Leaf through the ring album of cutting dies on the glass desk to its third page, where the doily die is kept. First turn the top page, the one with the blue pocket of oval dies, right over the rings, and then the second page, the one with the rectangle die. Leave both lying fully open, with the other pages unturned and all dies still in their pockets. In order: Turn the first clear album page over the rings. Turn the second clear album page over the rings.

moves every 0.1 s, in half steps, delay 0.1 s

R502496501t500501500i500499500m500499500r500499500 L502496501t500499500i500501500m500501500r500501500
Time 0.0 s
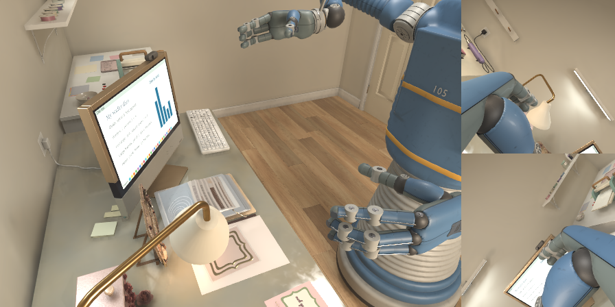C535 R529569538444511418418509556154t526483696i537667699m507668700r478668694e622547676 L564613376418503557557502582154t526517696i537333699m507332700r478331694e691526360

R498508499502500501500t500509502i500491501m500491500r500491500 L500500513496500501500t500491502i500509501m500509500r500509500
R489524496508500502500t500511502i500488501m500488500r500488500 L494508534490498499500t500489502i500512501m500512500r500512500
R475552492513500504500t500516501i500486501m500488500r500488500 L486518565481494500500t500484501i500514501m500512500r500512500
R459574489519500506500t500512500i500488500m500488500r500488500 L476526591475492501500t500488500i500512500m500512500r500512500
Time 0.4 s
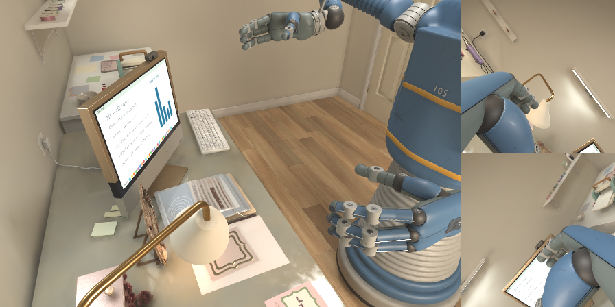C535 R528572537444513418418507557139t527492698i537656700m507658700r478658694e621547675 L564614379417506556556505583139t527508698i537344700m507342700r478341694e690526361

R452592487525498508500t500510500i500488500m500488500r500488500 L472532611470490501500t500490499i500512500m500512500r500512500
R450598487526498510500t500511500i500489500m500488500r500488500 L470536618466492500500t500489500i500511500m500512500r500512500e384520569
R450598485528496511500t500512500i500488500m500488500r500488500 L471538621466492500500t500488500i500512500m500512500r500512500
R453596483529494513500t500510500i500489500m500488500r500488500 L469538620466492500500t500487500i500512500m500512500r500512500
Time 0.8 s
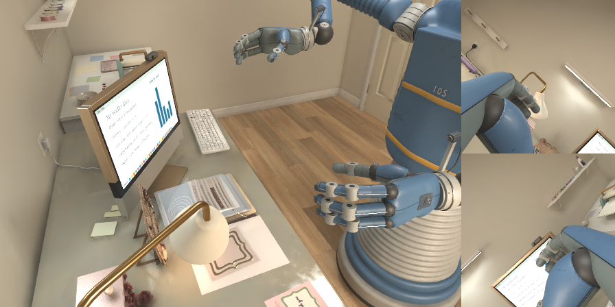C535 R519589535444521420417494556110t527507698i537641700m507644700r478644694e613546668 L558621397414516548550521584110t527493698i537359700m507356699r478356694e674527369

R451594483531494514500t500509500i500489500m500488500r500488500 L469538620469492499500t500490500i500511500m500512500r500512500
R452596481531492514500t500509500i500488500m500488500r500488500 L468538618468494501500t500491500i500512500m500512500r500512500
R452596481533490516500t500509500i500488500m500488500r500488500 L468538618466494500500t500490500i500512500m500512500r500512500
R450596478535488517500t500509500i500489500m500488500r500488500 L468540616466494500500t500491500i500512500m500512500r500512500
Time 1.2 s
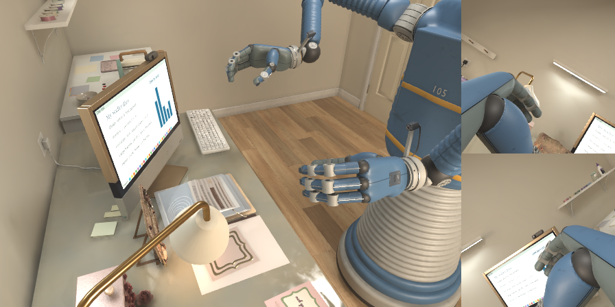C535 R509607532446531422416476549083t527519698i537627700m507629700r478629694e604547659 L552629418411526538546538581082t527480698i537374700m507371700r478371694e655532384

R451596476534488519500t500509500i500495500m500495500r500495500 L466540615466492500500t500491500i500512500m500512500r500512500e410548608
R451596476533486521500t500509500i500497500m500495500r500496500 L467542613468492501500t500491500i500505500m500512500r500512500e415554612
R451594474535484521500t500506499i500494499m500497499e444536430 L466542615468494501500t500491500i500506500m500505500r500505500
R449594474537482524500t500501500i500499500m500498500 L465542615468494501500t500496500i500501500m499500500r500504500
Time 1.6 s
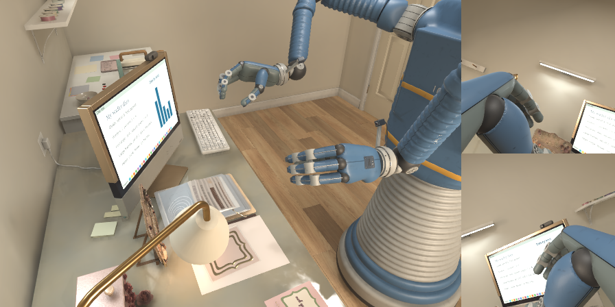C535 R500625528449539424416457534064t527529698i537619700m507619700r478620694e594550648 L545637438409533527541554573057t527469698i537386700m507387700r478386694e639540403

R450594472538480524500t500505499i500496499m500498499 L465544613466492500500t500494499i500508499m500502499
R451594470538478526500t501515498i500493499m500496499 L464546610466492500500t500498500i500502500m500503500
R451594468540476527500t500501500i500502500m500500501 L464546610467492498500t500496500i500503500m500502500
R450592466539474529500m500501501 L459548611467492498500t501485497i500507498m500504499
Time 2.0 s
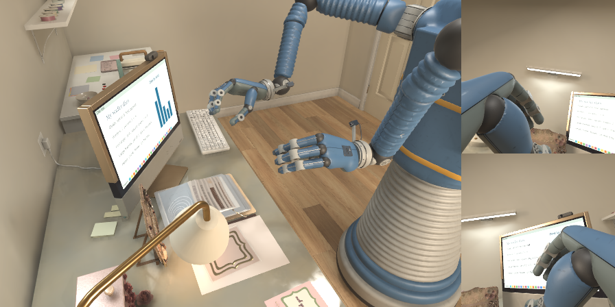C535 R491644523452548427422439510049t527539697i537612699m507616698r478619694e586557637 L538646457408537514538568562048t527463698i537391700m507389699r478388694e628550423

R451590464541472531500i500506501 L460548609467492498500t500498500i500499500m500501500e473580594
R451590462542470532500 L456552608466492500500e480602565
R452586458542470534500 L455552599468492501500m500499501e487622527
R455580455540472533500 L454554586471492499500
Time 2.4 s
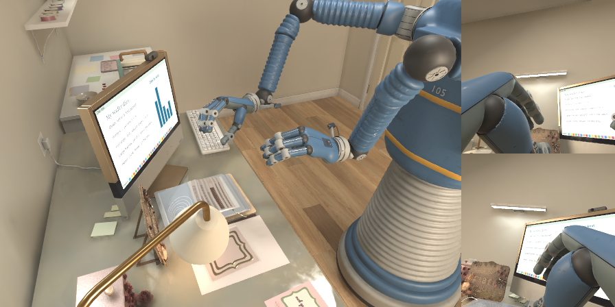C535 R481661517456557430436426480060t527532698i537618700m507618700r478619694e579565622 L530655477408540500535580549043t527459698i537390699m507390699r478388694e622564441

R461566457535474530500 L456548568475494501500m500499500e501624504
R469552459530478526500 L460544555477498499500e505610506
R477538468525484522500 L467536534483500501500e508594494
R485524472517488518500 L473524519489502501500e507562504
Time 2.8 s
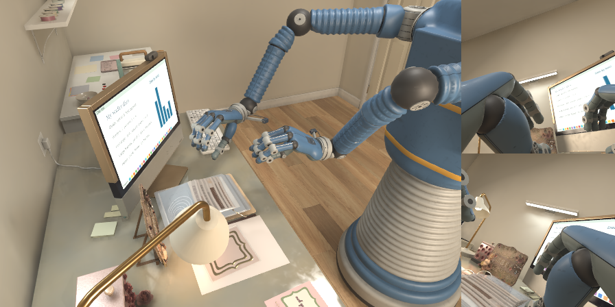C535 R474675510458563435456423454060t527532698i537618700m507618700r478619694e574575606 L522665489409540488533587537045t527461698i537390700m507389699r478388694e622585445

R493512483511494512500 L485512508494504500500e505540497
R498504493506498506500 L496504501
R501496496
hold
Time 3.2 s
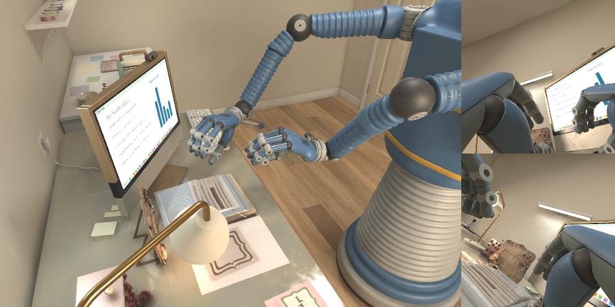C535 R473678507457564437464423447060t527532698i537618700m507618700r478619694e573579600 L519668491409539486533589533046t527461698i537390700m507389699r478388694e623592446

hold
hold
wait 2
R504490499 L503494497
hold
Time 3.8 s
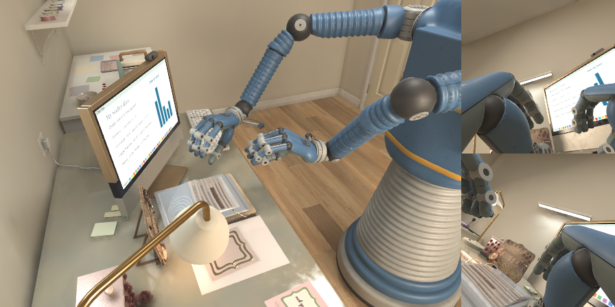C535 R472678507456564437463423447060t527532698i537618700m507618700r478619694e573579600 L519668490409539488533588533046t527461698i537390700m507389699r478388694e623592445

hold
hold
R504496499
hold
hold
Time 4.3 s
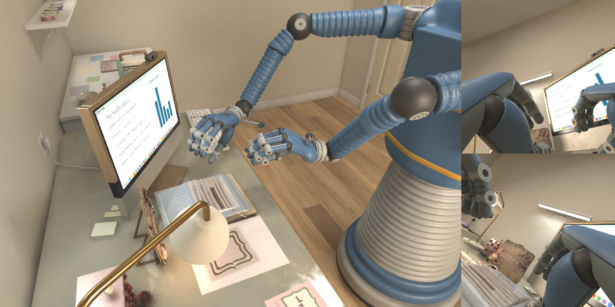C535 R473677507456564437463423447060t527532698i537618700m507618700r478619694e573578600 L519668490409539488533588533046t527461698i537390700m507389699r478388694e622591445

R502500494
R496506486
R493512477
R489516469
R490520465
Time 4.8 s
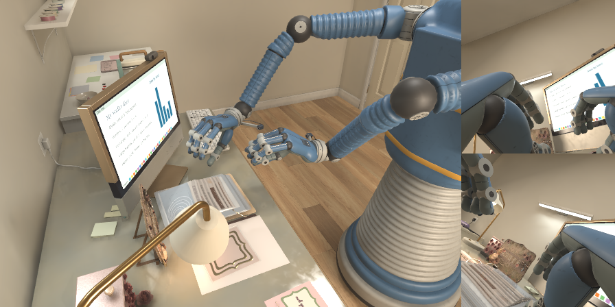C535 R471679504457564437463423447060t527532698i537618700m507618700r478619694e573580598 L519668490409539488533588533046t527461698i537390700m507389699r478388694e622591445

R492522464
R497520470
R504516474
R506510481
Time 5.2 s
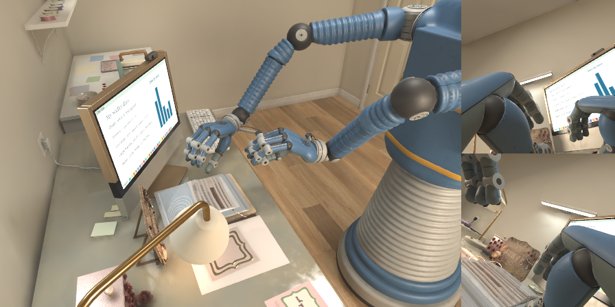C535 R469683499457564437464424447060t527532698i537618700m507618700r478619694e573586592 L519668490409539488533588533046t527461698i537390700m507389699r478388694e622591445

R510504482
R509500486
R508498488
R507498492
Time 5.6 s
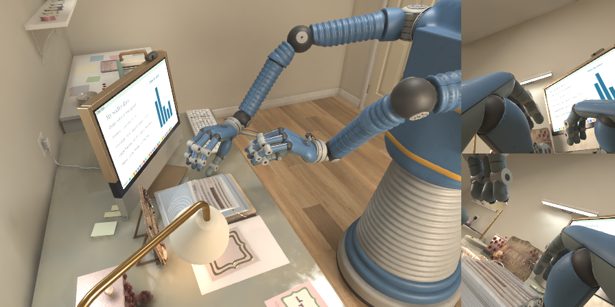C535 R470685496456564437463423447060t527532698i537618700m507618700r478619694e573588590 L519668490409539488533588533046t527461698i537390700m507389699r478388694e622591445

R507496492
R506494494 L497504501e503528503
R506490495502500501500 L488516505e507550498
R506480494506500502500 L472532508e511570505
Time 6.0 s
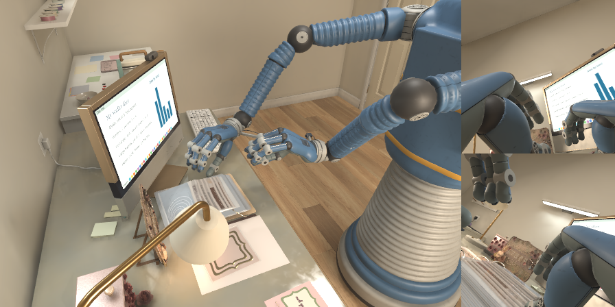C535 R471685494456564437463423447060t526532698i537618700m507618700r478619694e573588589 L518668490409539488533588533046t527461698i537390700m507389699r478388694e623592445

R507468490511500505500 L460546508499500502500
R510448482520500508500 L448548507e519586527
R514432475527500513500 L441546501e523588526
R516424469533500514500t501502500 L447532494e521572519
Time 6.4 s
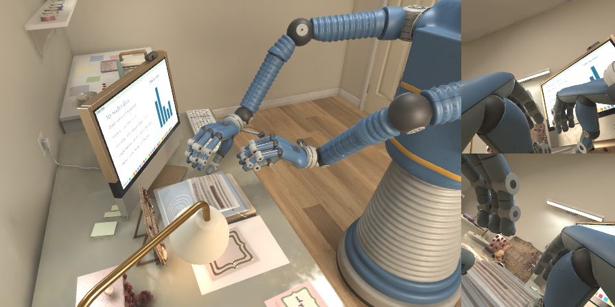C535 R471679492452568445467428440061t526530698i537618700m507618700r478619694e572576590 L508678492409538486532589533046t527461698i537390700m507389699r478388694e626607448

R519424466534498513500 L458518487
R515444471527498508500 L476506490
hold
R506490495t501503500
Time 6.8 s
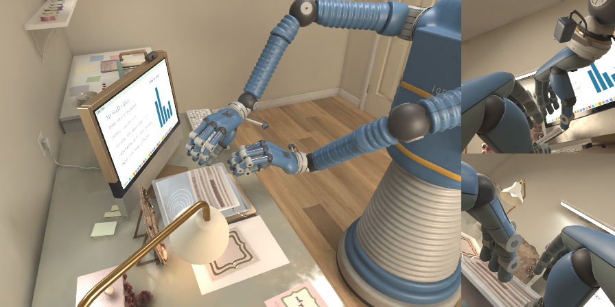C535 R473669489448573456471436429061t526531698i537618700m507618700r478619694e573562588 L502681490408538487532589533046t527461698i537390700m507389699r478388694e627612450

Rt501502500
hold
hold
hold
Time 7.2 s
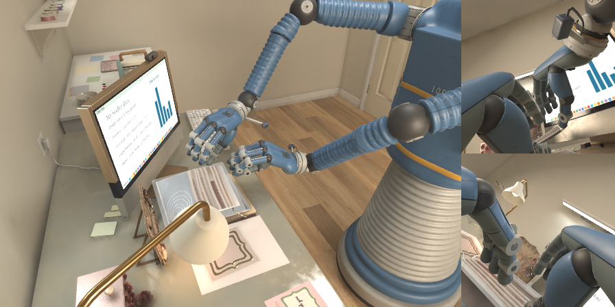C535 R473669489448573456471437428060t527532698i537618700m507618700r478619694e574560587 L502681491409538487533589533046t527461698i537390700m507389699r478388694e627612449

R506494495
R506494494 L503494497
hold
L505494497
hold
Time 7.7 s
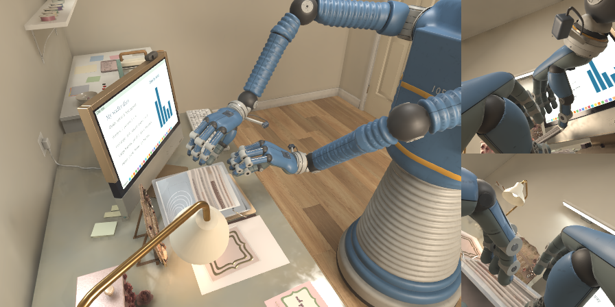C535 R473669488448574456471437428060t526531698i537618700m507618700r478619694e574560587 L502681490409538487533589533046t527461698i537390700m507389699r478388694e627612449

hold
Rt501502499
L495496496
Rt501503499 L473498487500502500500
L449498476
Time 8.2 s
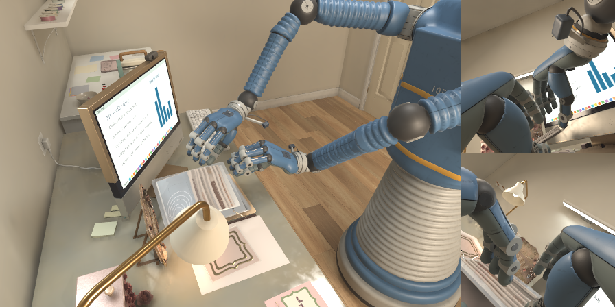C535 R473669488448574456471437428061t526531698i537618700m507618700r478619694e574560587 L502681490409538487533589533046t527461698i537390700m507389699r478388694e627612449

Rt501503500 L440498471
R502496501e498522499 L446492473502500501500
R500492506 L466484481506496500500
R496488520 L485476487513490500500
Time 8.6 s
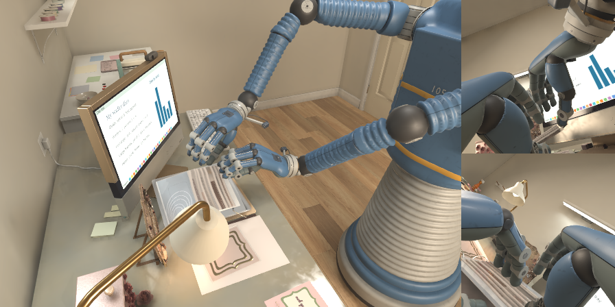C535 R473669488448574456471437428061t526531698i537618700m507618700r478619694e574560587 L492681486408538488533589533046t527461698i537390700m507389699r478388694e628615452

R486480546 L499462491521482498500
R477472568 L504452493528474498500
R468468582t500499500 L505444489532468497500
R472472577t500498500 L507440485537466497500t500499500
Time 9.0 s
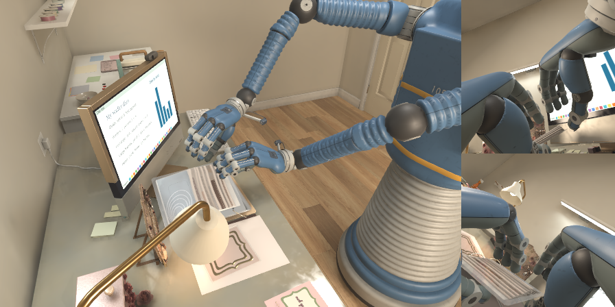C535 R471667494448573456471437428058t527534698i537618700m507618700r478619694e574559592 L489676484410540484530584545047t526462698i537390700m507389699r478388694e627613453

R482492553498500499500 L507436477541464496500
R494508525494500498500 L509434471546464493500
R500522506490502497500 L509434465549462492500t500498500
R503530505490502497500 L508432454551464491500
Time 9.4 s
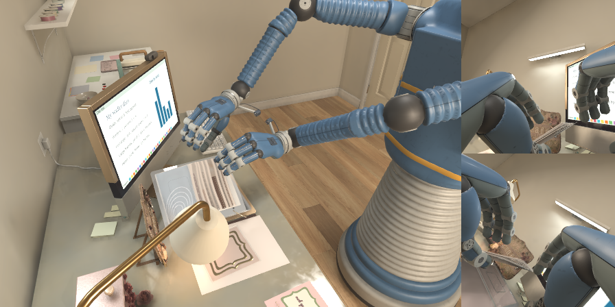C535 R466665505449573454471435429060t527532698i537618700m507618700r478619694e574560597 L491665480417549476518566573047t526462698i537390700m507389699r478388694e625605455

R503532505489502496500 L504434445556466488500
R505530506489502496500 L497434430560470487500e491460455
R508530500489502496500 L485436414563474486500e497460436
R509530499489502496500 L476444396564480488500e500464420
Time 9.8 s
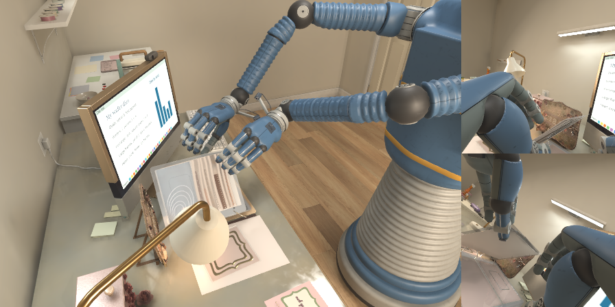C535 R466671506451571450469432434060t527532698i537618700m507618700r478619694e573566597 L491656472424562478506540592046t526461698i537390700m507389699r478388694e623597449

R512530495489500496500 L464450378568488492500
R511528493489500496500 L460462366568494496500
R514528490490500497500 L457470355569500500500
R514524488489502496500 L460482352570502505500
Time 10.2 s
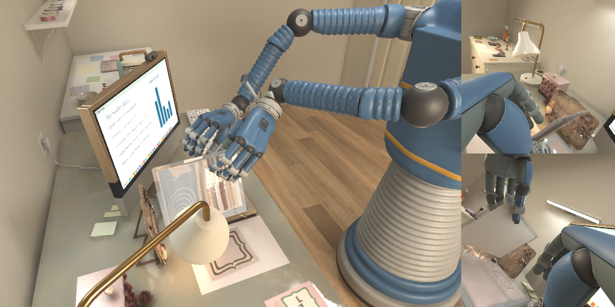C535 R468676505453569445467428439060t527532698i537618700m507618700r478619694e573574596 L486649454430572499497499600045t526461698i537390700m507389699r478388694e624590430

R517522486491502495500 L469494350570500511500
R515518484491500495500 L483508352569496515500t500501500e549540389
R514514483490500497500 L506520353564488518500e558558394
R511510485492500498500 L532534357559478518500e565570399
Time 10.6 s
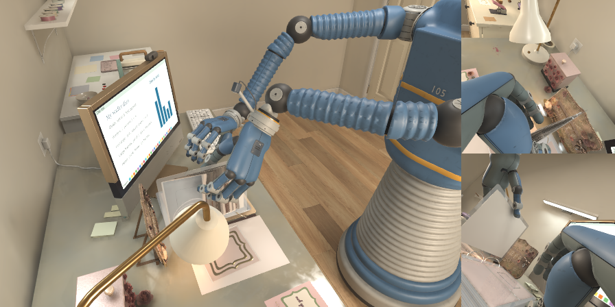C535 R470681502454566441465425444060t527532698i537618700m507618700r478619694e573580595 L479647431428563528498457590045t526461698i537390700m507389699r478388694e631591407

R512508487492500498500 L560552372549468517500e576578404
R510502488 L582568396541460517500
R509502492496500499500 L600576426532452512500m500501500
R506498494 L610582456526444504500
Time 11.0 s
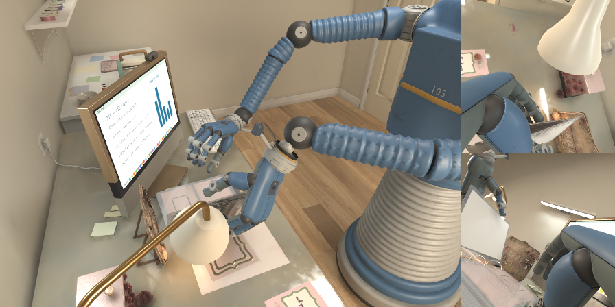C535 R471683499455564438463423447060t527532698i537618700m507618700r478619694e573585594 L488656406415543530488428568046t526461698i537390700m507389699r478388694e650607383

L614580485524438497500e535562490
L610576505524436491500e514558515
L600568516525436487500e496552534
L585564518526440485500
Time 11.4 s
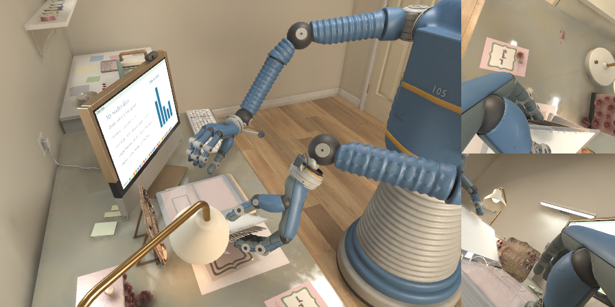C535 R472683499455564437463423448060t527532698i537618700m507618700r478619694e573586594 L505668401409540507469420551047t526461698i537389700m507389700r478388694e657615379

L564560518528444484500
L550560515530448484500
L536558511532452485500
L529554509534458485500
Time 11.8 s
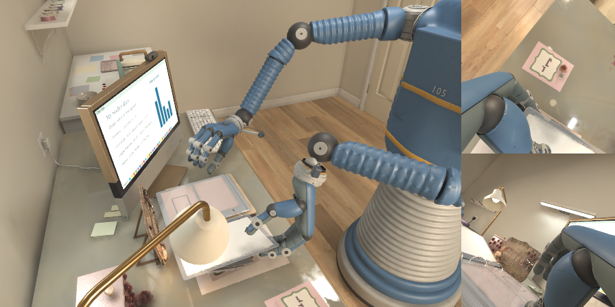C535 R472684499455564437463423448060t527532698i537618700m507618700r478619694e573586593 L518680402414549483449417521047t526461698i537389700m507389700r478388694e655622385

L520548508533462487500
L520542508531468489500
R503496499 L531526514519480493500e497522522
L547510519
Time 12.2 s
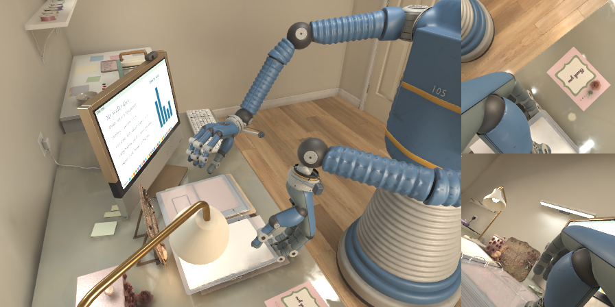C535 R472684499455564437463423448060t527532698i537618700m507618700r478619694e573586594 L523691403424560474440420490046t526461698i537389700m507390699r478388694e652625391

L564504524m500496501
L573500527500500500500m500495501
L582496532m500494502
L583486536497506501500m500494501e539522474
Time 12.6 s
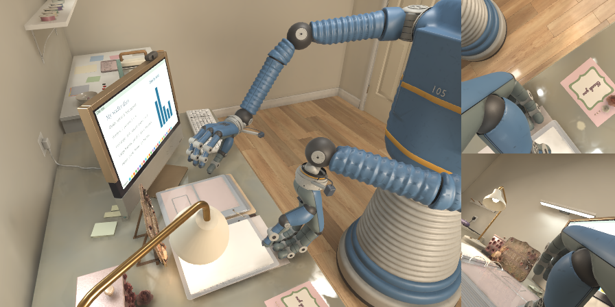C535 R471684499455564437463423448060t527532698i537618700m507618700r478619694e573586593 L532692407426562473440421485045t526461698i537389700m507393699r478388694e658629387

R504496499 L571468543488520505500m500495501e535514473
L550452549478536510500
L527446556466550508500m500501500
L512450564458556506500m500502500
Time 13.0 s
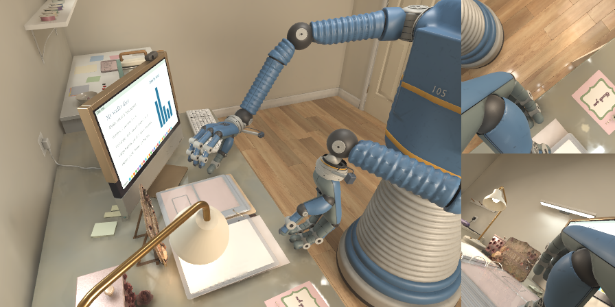C535 R472684499455564437463423448060t527532698i537618700m507618700r478619694e573586593 L544687414421557477442419495048t526461698i537389700m507386700r478388694e666632381

R502496501 L498456573449562503500
L493462577445564502500m500502500e459468519
L488464580441562501500e452468527
L485468581441560501500e448466532
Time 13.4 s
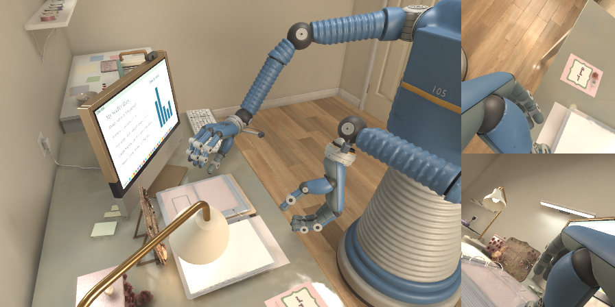C535 R471684499455564437463423448060t527532698i537618700m507618700r478619694e573586593 L544678429413550494453424545046t526461698i537389700m507389700r478388694e661625381

L482470580439558500500e443458537
L480472580438556498500e444458539
L476474578436554497500
L473476582434552498500
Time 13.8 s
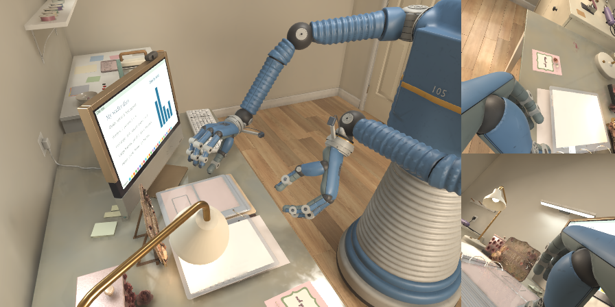C535 R471684499455564437463423448060t527532698i537618700m507618700r478619694e573586593 L541674442413550505474446580046t526461698i537389700m507389700r478388694e653619385

L472478583431548500500
L472478583430546502500
L471480585429544501500e442458574
L470484583427542500500
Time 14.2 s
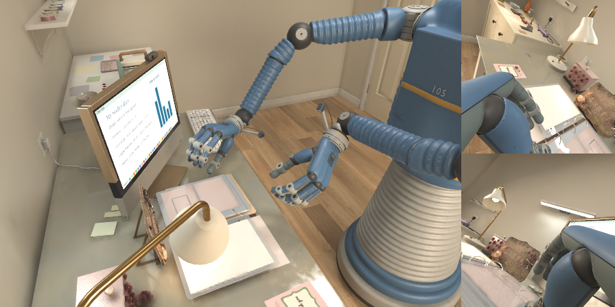C535 R471684499455564437463423448060t527532698i537618700m507618700r478619694e573586593 L535671458416554510502486599046t526461698i537389700m507389700r478388694e642610395

L468488584424540504500
L465490586421538505500
L465494586418536508500
L465496586417532510500
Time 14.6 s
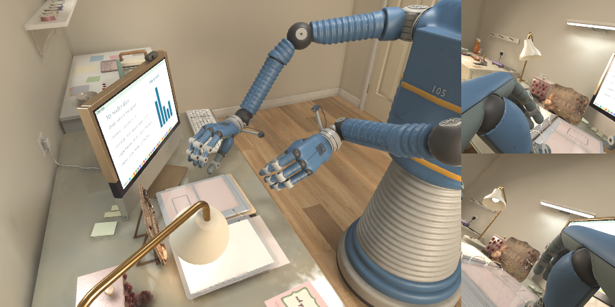C535 R471684499455564437463423448060t527532698i537618700m507618700r478619694e573586593 L529669472417556504527534590046t526461698i537389700m507389700r478388694e632602411

L468502578415528511500e467488613
L470504568421524513500
L478508550434518511500
L487506534455512509500
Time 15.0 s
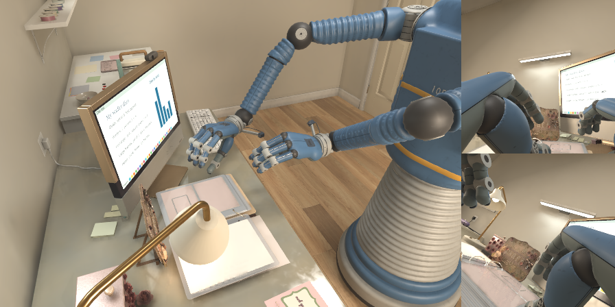C535 R471684499455564437463423448060t527532698i537618700m507618700r478619694e573586593 L522669486413549491537576554046t526461698i537389700m507389700r478388694e625598430

L495502515477506506500
hold
L503498499
hold
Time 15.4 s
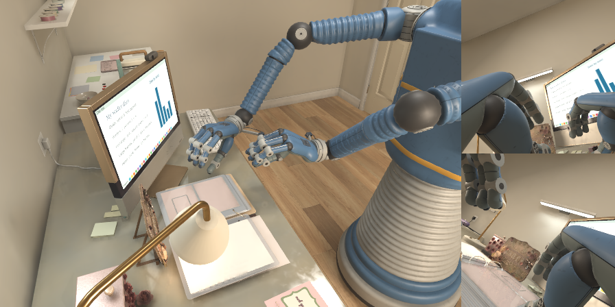C535 R471684499455564437463423448060t527532698i537618700m507618700r478619694e573586593 L520670490410542486535587535046t526461698i537389700m507389700r478388694e624598439

hold
hold
hold
R504496501 L503498499
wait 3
R497498489
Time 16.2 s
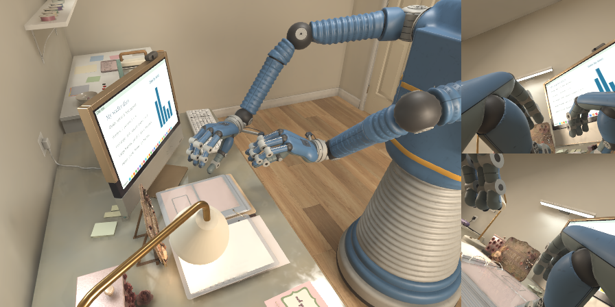C535 R472684499455564437463423448060t527532698i537618700m507618700r478619694e573586593 L519670490410542487536586535046t526461698i537389700m507389700r478388694e624598438

R491498481
R494502477501500498500
R501506484 L503498499
R507508490
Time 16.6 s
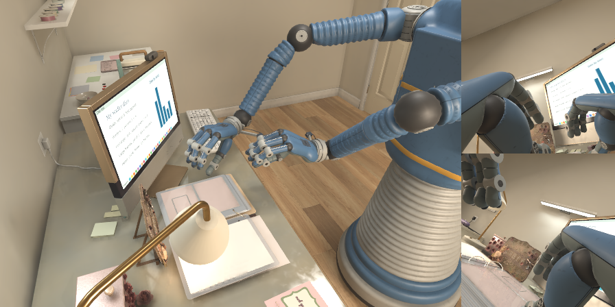C535 R470684497456564437463423448060t527532698i537618700m507618700r478619694e573588591 L519670490410542487536586535046t526461698i537389700m507389700r478388694e624598438

R507504492
R506498494
R504494493
R506494494
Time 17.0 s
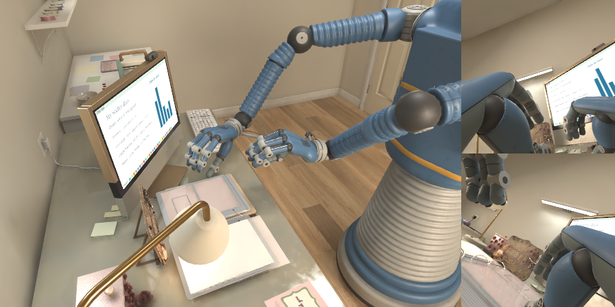C535 R471686495456564437462423448060t527532698i537618700m507618700r478619694e573589590 L519670490410542487536586535046t526461698i537389700m507389700r478388694e624598438

R506494494 L502498501
R506492495502500501500 L495508503
R506486495503500503500e501510496 L487520507
R506476494509500505500 L472536510
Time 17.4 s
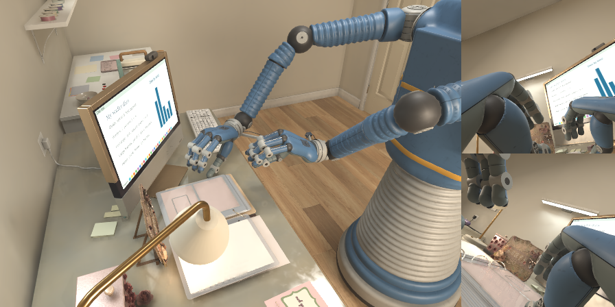C535 R471686494456564438462424448060t527532698i537618700m507618700r478619694e573588589 L519671491410542487536586535046t526461698i537389700m507389700r478388694e624599439

R508464488515500507500 L460548513500500500500
R510446480522500509500t500501501 L450550507
R513430473530498511500 L446546500501500498500
R516424467534498513500 L452530493501500498500
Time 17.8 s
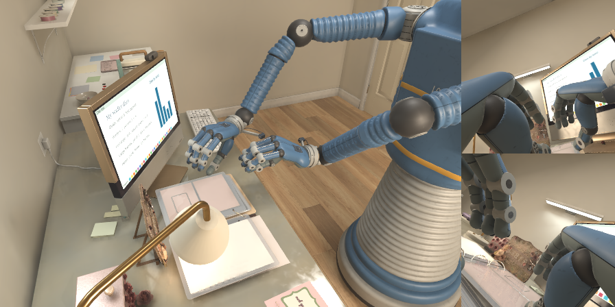C535 R471681493453567443465426442061t526531698i537618700m507618700r478619694e573580591 L512679492410542486535587535046t526461698i537389700m507389700r478388694e626607445

R517430465532498512500 L463514491
R516452476523498507500 L481502492
R510476488t500501499
hold
